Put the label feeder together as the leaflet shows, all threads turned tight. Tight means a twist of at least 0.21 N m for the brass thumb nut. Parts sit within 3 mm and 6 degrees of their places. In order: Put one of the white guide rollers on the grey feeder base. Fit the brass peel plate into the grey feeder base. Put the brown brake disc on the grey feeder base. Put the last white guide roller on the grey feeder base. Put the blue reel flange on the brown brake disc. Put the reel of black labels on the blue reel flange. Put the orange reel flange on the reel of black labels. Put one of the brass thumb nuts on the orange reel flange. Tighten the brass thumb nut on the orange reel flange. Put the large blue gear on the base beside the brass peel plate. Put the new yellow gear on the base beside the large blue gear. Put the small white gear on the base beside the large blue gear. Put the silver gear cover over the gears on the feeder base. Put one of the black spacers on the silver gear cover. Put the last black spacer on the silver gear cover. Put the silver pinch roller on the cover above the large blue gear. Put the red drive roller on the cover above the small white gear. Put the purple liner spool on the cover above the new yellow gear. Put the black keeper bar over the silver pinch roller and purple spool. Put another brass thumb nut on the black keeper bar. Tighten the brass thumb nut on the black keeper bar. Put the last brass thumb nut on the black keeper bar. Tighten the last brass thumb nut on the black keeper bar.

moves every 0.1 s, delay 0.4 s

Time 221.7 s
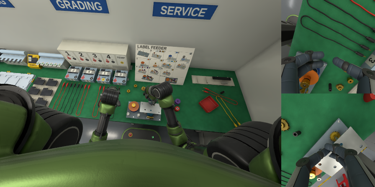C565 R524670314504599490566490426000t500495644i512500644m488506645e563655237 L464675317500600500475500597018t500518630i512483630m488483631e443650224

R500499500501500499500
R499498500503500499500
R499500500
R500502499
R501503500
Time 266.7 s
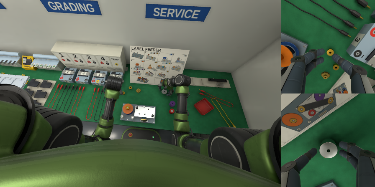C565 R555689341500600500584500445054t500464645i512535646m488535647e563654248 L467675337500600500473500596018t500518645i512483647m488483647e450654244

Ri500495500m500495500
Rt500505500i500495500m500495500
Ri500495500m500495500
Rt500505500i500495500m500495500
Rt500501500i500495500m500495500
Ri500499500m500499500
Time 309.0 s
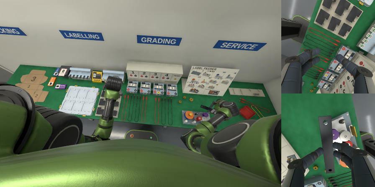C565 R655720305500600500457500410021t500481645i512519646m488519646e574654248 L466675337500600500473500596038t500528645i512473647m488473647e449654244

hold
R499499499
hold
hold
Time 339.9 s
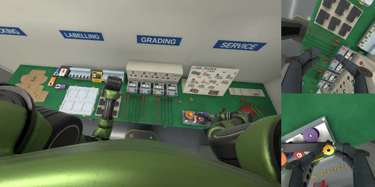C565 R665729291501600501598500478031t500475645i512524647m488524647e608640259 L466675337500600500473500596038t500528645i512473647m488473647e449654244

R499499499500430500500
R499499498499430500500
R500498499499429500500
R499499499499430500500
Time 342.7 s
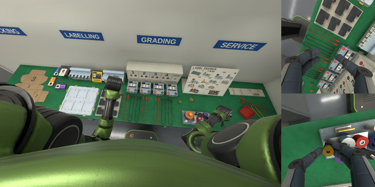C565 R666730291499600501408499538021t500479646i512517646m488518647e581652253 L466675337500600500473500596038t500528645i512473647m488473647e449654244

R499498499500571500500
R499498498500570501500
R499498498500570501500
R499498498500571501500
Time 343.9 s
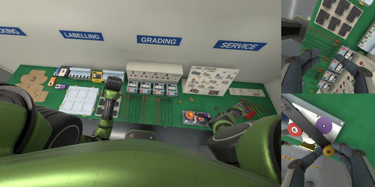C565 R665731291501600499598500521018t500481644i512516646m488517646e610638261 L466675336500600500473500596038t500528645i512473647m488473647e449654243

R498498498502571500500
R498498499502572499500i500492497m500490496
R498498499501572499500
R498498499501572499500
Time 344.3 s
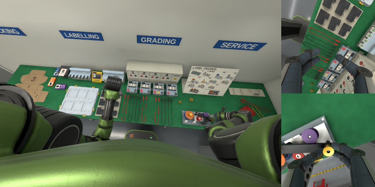C565 R665731291500600498580499440018t500481644i512515646m488517646e601645253 L466675336500600500473500596038t500528645i512473647m488473647e449654243

R499498499501571499500
R499498499502569498500
R499498499502563498500
R499498500501557497500t500513495
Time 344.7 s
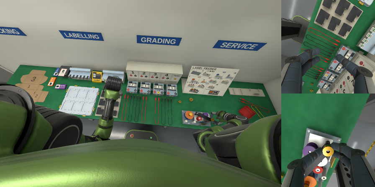C565 R665731291499600498497498400018t500480645i512515646m488516646e586651248 L466675337500600500473500596038t500528645i512473647m488473647e449654243

R500498500501541498500
R500497500501523498500
Rt500514495i500492497m500490496
Ri500491497m500489496
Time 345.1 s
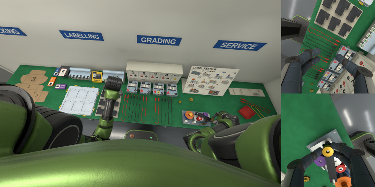C565 R665731291498600499434498425018t500479645i512514646m488516646e576653246 L466675337500600500473500596038t500528645i512473647m488473647e449654244

hold
hold
hold
hold
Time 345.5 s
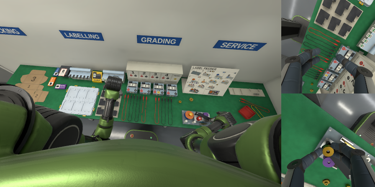C565 R666731291499600500415499447018t500480644i512515646m488516646e575653246 L466675337500600500473500596038t500528645i512473647m488473647e449654244

R500496500
Rt500512496
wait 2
R499497500500497499500t500508498i500494498m500493498
R499497501500492499500t500502499i500499499m500498499
R499496500500478500500t500499500i500501500m500501500
R499495500500463500500t500498500i500502500m500502500
R499495500500450500500t500496500i500502500m500503500
R499497500501441500500i500502500m500503500
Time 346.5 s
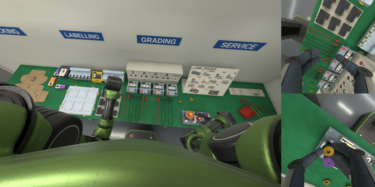C565 R666731291500600500416500445019t500480645i512516646m488517647e575653246 L466675337500600500473500596038t500528645i512473647m488473647e449654244

R499498500501434500500
R499499499501430500500t500501500i500503500m500503500
R499499499501429500500t500501500i500504500m500503500
R499499499500429501500t500500501
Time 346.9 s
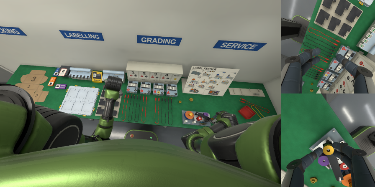C565 R666729292500600499448499414025t500477645i512519647m488519647e580653247 L466675337500600500473500596038t500528645i512473647m488473647e450654244

R499498499500430501500t500499501
R499498499500430501500t500498501m500501500
R498498498500430501500t500499500
R498499498499429501500t500499500
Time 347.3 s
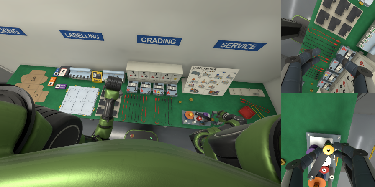C565 R665729292501600500528499404028t500477645i512522647m488523647e593649250 L466675337500600500473500596038t500528645i512473647m488473647e449654244

R498499498499429501500
R498498498499429500500
R499498498500430500500
R499498499500430500500
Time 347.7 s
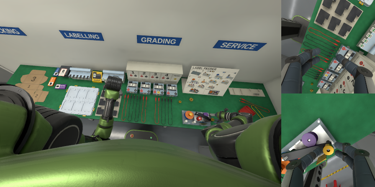C565 R665729291501600500591499458031t500475646i512524647m488524647e606642257 L466675337500600500473500596038t500528645i512473647m488473647e449654244

R499499499499430500500
R499499499499430500500
R499499499499430500500
R500498499499430500500
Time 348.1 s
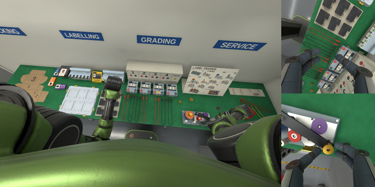C565 R665729291500600501587499550032t500475646i512524647m488524647e609638264 L466675337500600500473500596038t500528645i512473647m488473647e449654244

R499498499499429500500
R499499499499429500500
R499499499500430499500
R499499499500430499500
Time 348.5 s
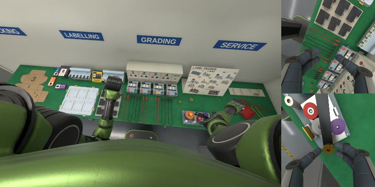C565 R665729291500600501530499595032t500475646i512524647m488524647e601642265 L466675337500600500473500596038t500528645i512473647m488473647e449654243

R499499499500430499500
R499499499500430499500
R499500499501432499500
R500501499501437499500
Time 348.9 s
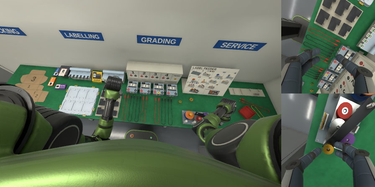C565 R666729291499600500439499579032t500475646i512524647m488524647e587649258 L466675337500600500473500596038t500528645i512473647m488473647e449654244

R500502500501442499500
R501501500501458499500
R501500499501477499500
hold
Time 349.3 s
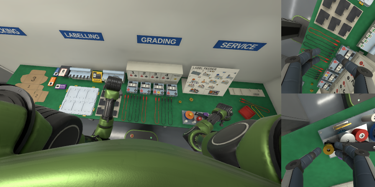C565 R666729291499600499402499518032t500475646i512524647m488524647e577653249 L466675337500600500473500596038t500528645i512473647m488473647e449654244

hold
hold
hold
hold
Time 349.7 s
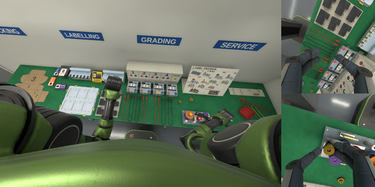C565 R666730291500600500404500472032t500475646i512524647m488524647e575653247 L466675337500600500473500596038t500528645i512473647m488473647e449654244

hold
R498501499
hold
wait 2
R500498499500502500500t500502500i500498500m500498500
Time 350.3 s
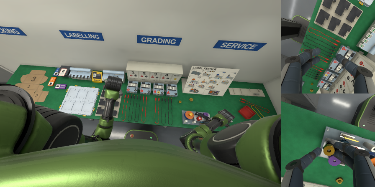C565 R666730291500600500404500472032t500475646i512524647m488524647e575653247 L466675337500600500473500596038t500528645i512473647m488473647e449654244

R500498499500508500500t500510500i500490500m500489500
R500498499500523500500t500504499i500497499m500497499
R499499499500539500500t500511496i500491497m500491497
R499499499500552500500t500504499i500497499m500496499
R500499499500561500500t500513496i500491498m500490498
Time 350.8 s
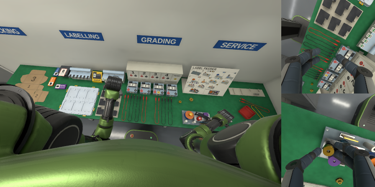C565 R666730291500600500403500478023t500480646i512519647m488519647e575653247 L466675337500600500473500596038t500528645i512473647m488473647e449654244

R500498498500567500500t500521492i500486495m500485495
R500499498499570499500t500524489i500483493m500482493
R499499499499571499500t500522490
R499498499499571500500
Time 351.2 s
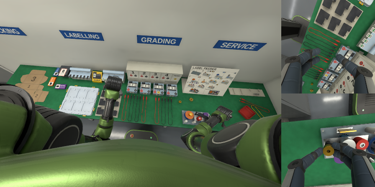C565 R666730291499600500404499529019t500481645i512517646m488517646e579652251 L466675337500600500473500596038t500528645i512473647m488473647e449654244

R499498499500571500500
R499498499500571501500
R499498499500571501500
R499498499500571501500
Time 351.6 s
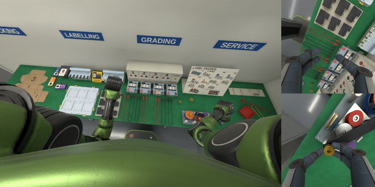C565 R666731291500600501458500591017t500482645i512516646m488517646e590648260 L466675337500600500473500596038t500528645i512473647m488473647e449654244

R499498500500571501500
R499498500500571501500
R500498500500571501500
R500499500501571500500
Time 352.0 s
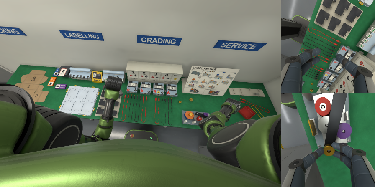C565 R665731291501600500541499591017t500482645i512517646m488517646e604641265 L466675337500600500473500596038t500528645i512473647m488473647e449654243

R500499500501572500500
R500499500501572500500
R500498499502572500500
R500498499502571500500
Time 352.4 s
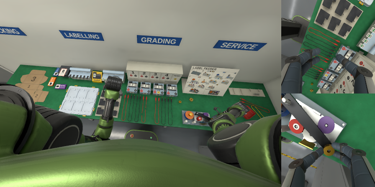C565 R665731291500600499598500519017t500482645i512516646m488517646e611637263 L466675337500600500473500596038t500528645i512473647m488473647e449654243

R500498499502566499500
R500498499501555499500
R500498499501545499500
R500498499502538499500
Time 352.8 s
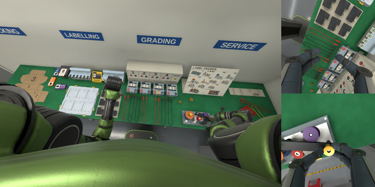C565 R665731291500600499585499447017t500482645i512516646m488517646e604643255 L466675337500600500473500596038t500528645i512473647m488473647e449654243

R500498499502536499500
R500498499501536499500
R500498499501536499500
R500498499501536499500
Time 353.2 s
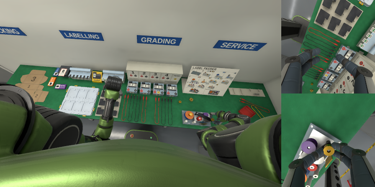C565 R665731291499600499536499407017t500482645i512516646m488517646e594648250 L466675337500600500473500596038t500528645i512473647m488473647e449654243

R500498499501535499500
R500498499501535499500
R500498499501535498500
R500498499500535498500
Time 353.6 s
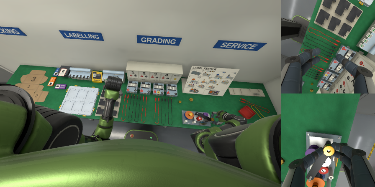C565 R665731292499600499500499400017t500482645i512516646m488517646e587651248 L466675337500600500473500596038t500528645i512473647m488473647e449654244

R500498498500536498500
R500498498501536499500
R500498499501535498500
R499498499501535498500
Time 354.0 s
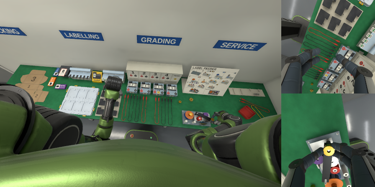C565 R666731292499600499455499411017t500482645i512516646m488517646e580652247 L466675337500600500473500596038t500528645i512473647m488473647e449654244

R499498499500530498500
R500498499501519499500
hold
hold
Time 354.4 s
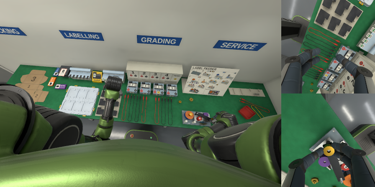C565 R666731291499600500422499437017t500482645i512516646m488517646e576653246 L466675337500600500473500596038t500528645i512473647m488473647e449654244

hold
hold
Rt500521491i500482493
hold
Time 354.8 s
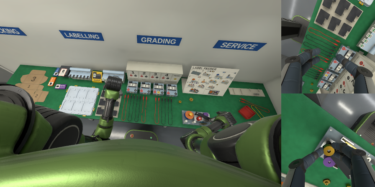C565 R666731291499600500416500446017t500482645i512516646m488517646e575653247 L466675337500600500473500596038t500528645i512473647m488473647e449654244

R500497499
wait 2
R500497500500497499500t500517493i500486494m500486495
R500497500500492499500t500507498i500494498m500494498
R500496499500478500500t500499500i500501500m500501500
R499495499500463500500t500498500i500502500m500502500
R499495499500450500500t500497500i500502500m500503500
R499496500500440500500t500497500i500503500m500504500
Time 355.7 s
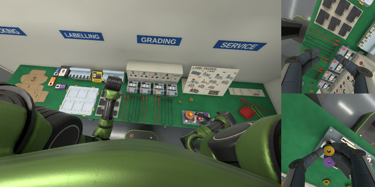C565 R666731291500600500418500443018t500482645i512517646m488517647e575653246 L466675337500600500473500596038t500528645i512473647m488473647e449654244

R499498500501434500500t500497500i500503500
R499499500501430500500
R499499500501429500500i500502500m500502500
R499499500501429500500t500499500i500502500
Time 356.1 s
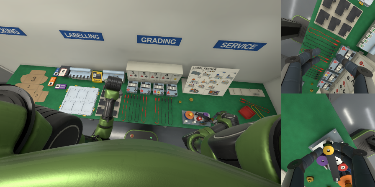C565 R666729291500600499466499406026t500478645i512520646m488521647e580653247 L466675337500600500473500596038t500528645i512473647m488473647e449654244

R499498499500429501500i500502500
R498498498500429501500t500499500
R498499498499429501500
R498501498499429501500
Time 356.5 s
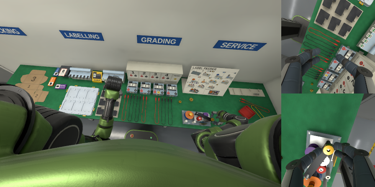C565 R666729292501600500539499408030t500476645i512522646m488523647e593649250 L466675337500600500473500596038t500528645i512473647m488473647e449654244

R498501498499438501500
R498500499500460501500
hold
R499499499500495500500
